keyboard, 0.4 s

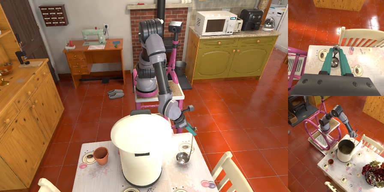R 261 739 665, 63 78 4, 6 0 -100, 20. Camera 1793, -1 59 81, 100 2 0

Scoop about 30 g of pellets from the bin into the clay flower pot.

> r79 s2 e10 l1 x10
